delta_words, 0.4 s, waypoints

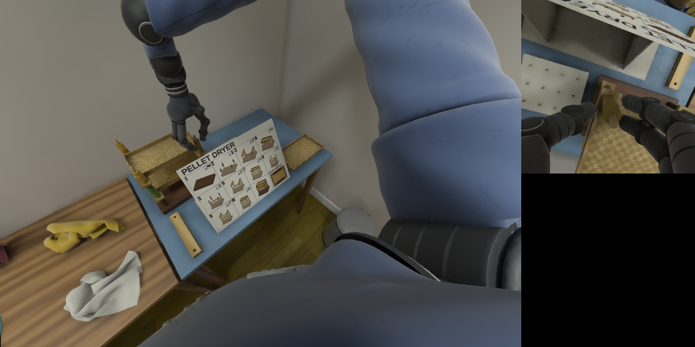R -240 447 493, 3 100 -6, -55 -4 -84, 31, tips 0 -28 176, 15 27 178, -15 25 178. Base. Camera 1481, 0 80 60, 100 0 0

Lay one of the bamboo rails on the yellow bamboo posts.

R right 1 up 17 open 5t500498501i500502501m500503501 B500500500
